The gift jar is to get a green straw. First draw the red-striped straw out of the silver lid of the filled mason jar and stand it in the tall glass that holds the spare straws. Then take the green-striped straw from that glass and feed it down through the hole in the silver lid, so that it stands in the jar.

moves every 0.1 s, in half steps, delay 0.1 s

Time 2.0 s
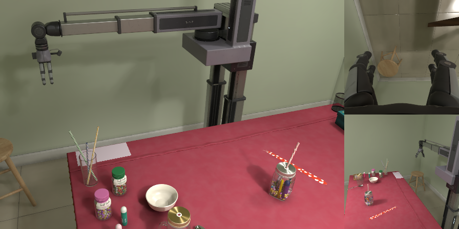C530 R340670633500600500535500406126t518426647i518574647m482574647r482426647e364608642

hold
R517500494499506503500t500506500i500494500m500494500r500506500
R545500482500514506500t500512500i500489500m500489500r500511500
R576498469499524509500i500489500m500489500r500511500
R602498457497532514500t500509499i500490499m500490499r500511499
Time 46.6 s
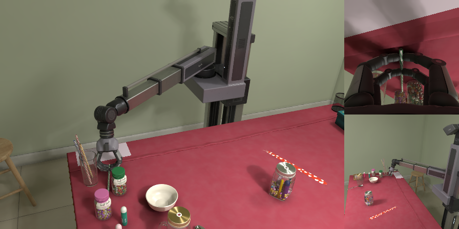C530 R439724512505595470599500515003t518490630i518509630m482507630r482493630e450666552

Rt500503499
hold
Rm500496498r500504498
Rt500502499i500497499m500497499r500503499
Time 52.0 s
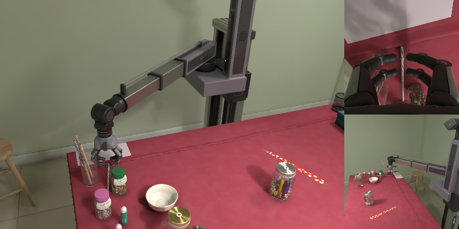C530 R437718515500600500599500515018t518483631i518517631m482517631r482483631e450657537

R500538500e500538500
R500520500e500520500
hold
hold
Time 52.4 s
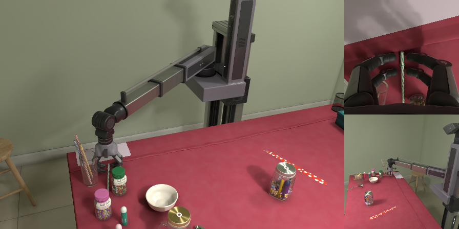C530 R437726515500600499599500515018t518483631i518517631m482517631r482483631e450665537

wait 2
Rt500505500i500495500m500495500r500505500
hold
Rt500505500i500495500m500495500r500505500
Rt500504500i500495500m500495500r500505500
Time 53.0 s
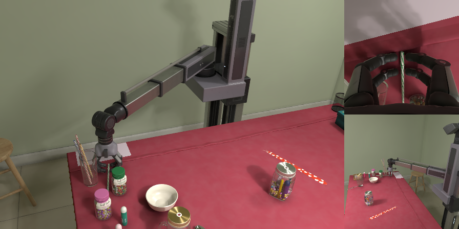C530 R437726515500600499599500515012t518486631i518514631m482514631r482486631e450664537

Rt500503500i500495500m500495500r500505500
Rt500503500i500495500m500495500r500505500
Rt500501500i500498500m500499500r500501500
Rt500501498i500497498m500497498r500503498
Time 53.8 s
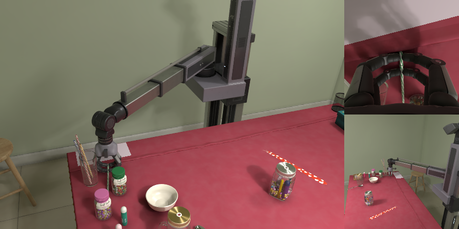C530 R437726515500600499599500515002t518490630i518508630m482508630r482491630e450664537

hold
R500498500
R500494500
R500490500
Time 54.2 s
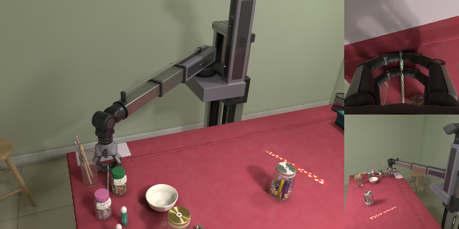C530 R437726515500600499599500515001t518490630i518508630m482508630r482491630e450664537

R500492500
hold
hold
R498500513
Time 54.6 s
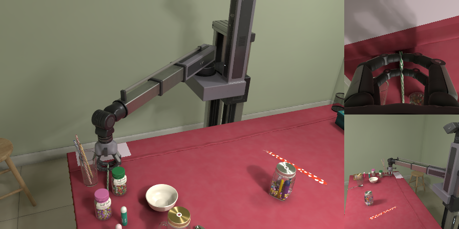C530 R437724515500600500599500515001t518491630i518508630m482508630r482491630e450663537

R497500527
R494500543
R492500550
R492500548
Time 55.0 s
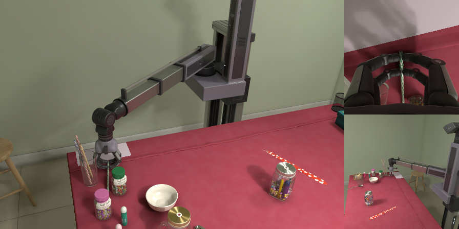C530 R437724520500600499599500515001t518491630i518508630m482508630r482491630e450663542

R495500538
R497500522
hold
hold
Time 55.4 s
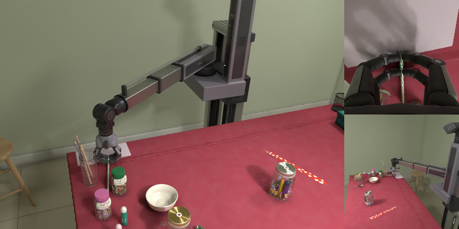C530 R436724528500600499599500515001t518491630i518508630m482508630r482491630e449663550

hold
R500502500
R500504500
R500504500
hold
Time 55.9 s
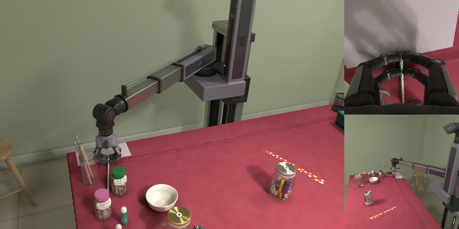C530 R435725528500600500599500515001t518491630i518508630m482508630r482491630e449663550

hold
R500502500t500501500i500497499m500497498r500504498
Rt500501500i500499500m500499500r500501500
Rt500499500i500501500m500501500r500499500
Rt500498500i500502500m500502500r500498500
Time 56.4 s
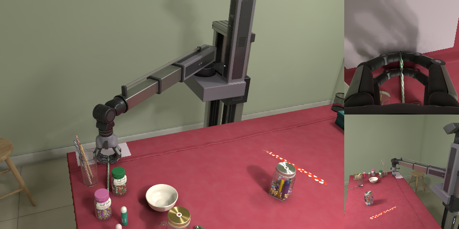C530 R435725528500600500599500515002t518490630i518508631m482509630r482491630e449664550

Rt500497500i500503500m500503500r500497500
Rt500497500i500503500m500503500r500497500
Rt500493500i500508500m500508500r500493500
hold
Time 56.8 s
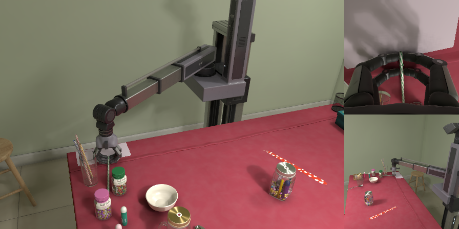C530 R435725528500600499599500515008t518487630i518511630m482511630r482488630e449664550

Rr500495500
hold
hold
Ri500501500
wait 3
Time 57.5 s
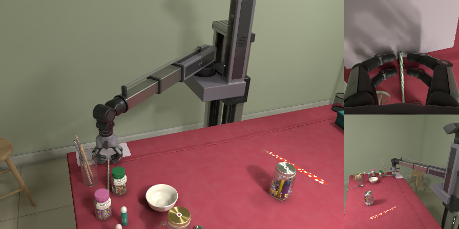C530 R435725528500600499599500515020t518482630i518518630m482518630r482482630e449664550

hold
R501500496
R503500484
R504500469
R505500456
R508500450
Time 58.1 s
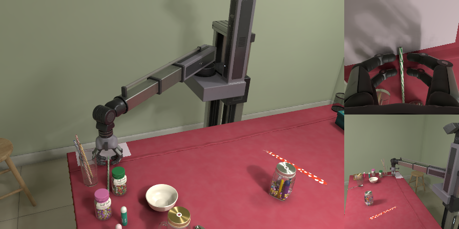C530 R436725525500600499599500515020t518482630i518518630m482518630r482482630e449664547

R509500454
R504500464
R502500482
R501500496
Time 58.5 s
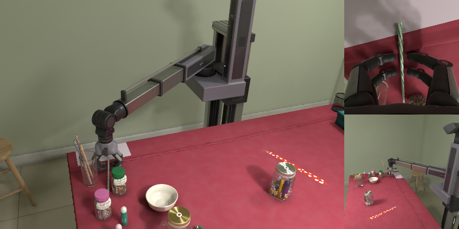C530 R437725516500600500599500515020t518482630i518518630m482518630r482482630e450664538

hold
hold
hold
R500504500
R500506500
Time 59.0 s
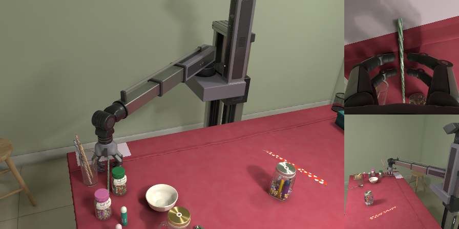C530 R437725515500600499599500515020t518482630i518518630m482518630r482482630e450664537

hold
hold
hold
Rt500505500i500495500m500495500r500505500
hold
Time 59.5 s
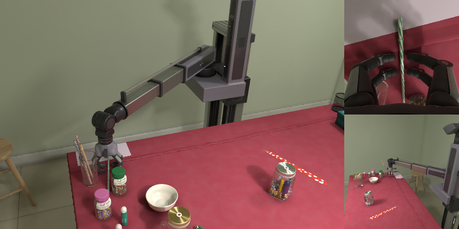C530 R437726515500600499599500515020t518482630i518518630m482518630r482482630e450664537

Ri500495500r500505500
Rt500503500i500495500m500495500r500505500
Ri500495500m500495500r500505500
Rt500503500i500495500m500495500r500505500
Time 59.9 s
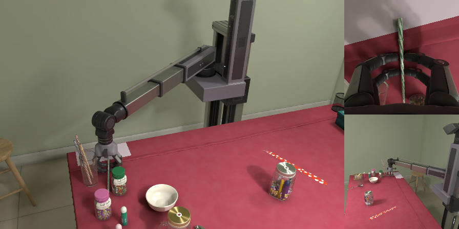C530 R437726515500600499599500515009t518487630i518512631m482512630r482488631e450664537

Rt500503500i500495500m500495500r500505500
Rt500504501i500499500m500501500r500500499
Rt500499500i500498499m500498499r500502499
Rt500501499i500495497m500495497r500505497
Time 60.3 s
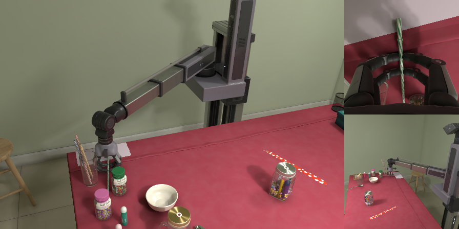C530 R437726515500600499599500515004t518490631i518509631m482510631r482490631e450664537

Rt500503497i500492495m500491495r500508496
Rm500492496
Rm500494497
Ri500495497
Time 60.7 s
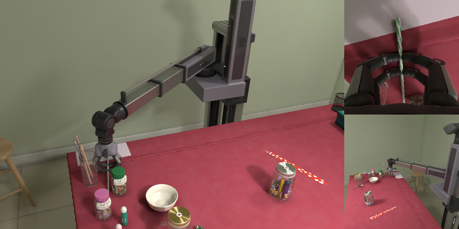C530 R437726515500600499599500515002t518489630i518507630m482508630r482491631e450664537

Rr500508496
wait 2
R500498500
R500488500e500488500
R500474500e500474500
R500458500e500462500
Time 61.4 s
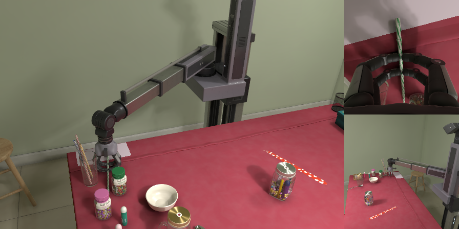C530 R437724515500600499599500515002t518489630i518507630m482508630r482491631e450664537

R500448500e500456500
R500440500e500454500
R500440500e500454500
R500442500e500456500
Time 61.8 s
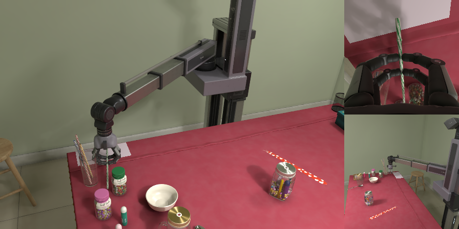C530 R437715515500600499599500515002t518489630i518507630m482508630r482491631e450654537

R500442500e500454500
R500444500e500456500
R500440500e500454500
R500442500e500456500
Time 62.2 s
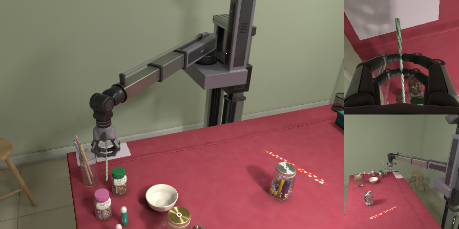C530 R437705515500600499599500515002t518489630i518507630m482508630r482491631e450644537

R500442500e500454500
R500444500e500454500
R500452500e500456500
R500466500e500466500
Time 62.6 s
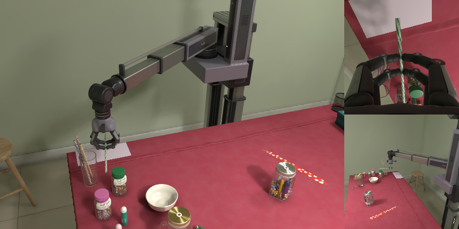C530 R437695515500600499599500515002t518489630i518507630m482508630r482491631e450634537

R500484500
Rt500504497i500496498r500508495
hold
hold
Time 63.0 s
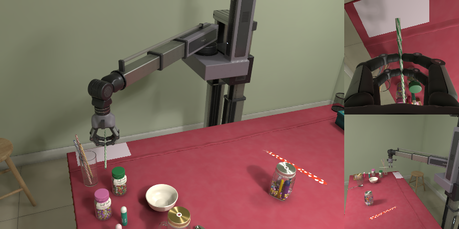C530 R437691515500600500599500515002t518490630i518508630m482508630r482491631e450630537

hold
R524500506
R552500513
R581500518
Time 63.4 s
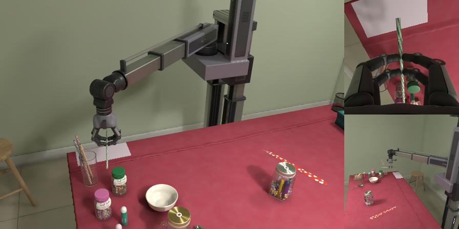C530 R441692516500600500599500515002t518490629i518508630m482508630r482491630e452630538

R595500517500504500500
R606500511500512500500
R608500504499522498500
R609500497499532498500
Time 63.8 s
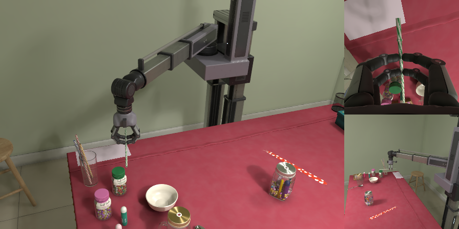C530 R461691519500600499600500509002t518490629i518508630m482508630r482491630e469630542

R605500492502542499500
R602500487508548499500
R598500482512552498500
R586498480517554494500
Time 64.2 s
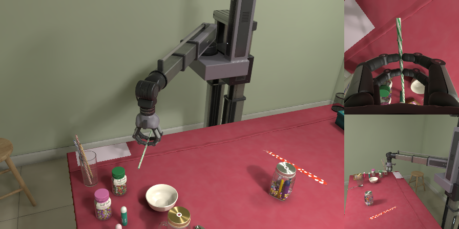C530 R483691517500600503598500478002t518490629i518508630m482508630r482491630e489630540

R581496477520554491500
R574494476519552489500
R570492477521552486500
R565488479521550482500
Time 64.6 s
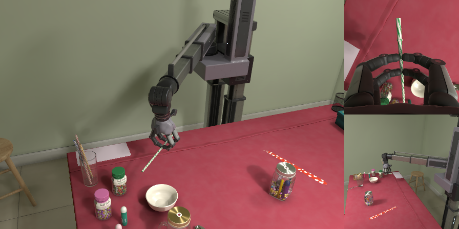C530 R501690513510598515582500442002t518490629i518508630m482508630r482491630e501630529

R562486478520548480500
R561482476520550478500
R561478476517550475500
R560474478516550473500
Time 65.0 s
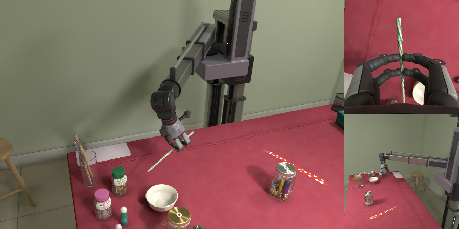C530 R515687508531593522556501417002t518490629i518508630m482508630r482491630e503630520

R558470479513548472500
R556468478511548471500
R556464478508548469500
R560460478506546468500
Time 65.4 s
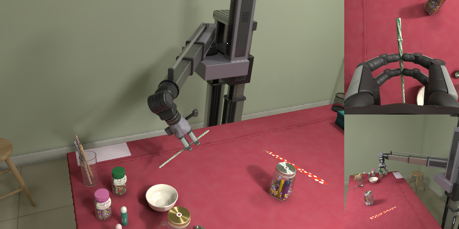C530 R528680503555582514524501403002t518490629i518508630m482508630r482491630e501630518

R562456478503546467500
R562450478501548466500
R562448478498546465500
R566444476494546464500
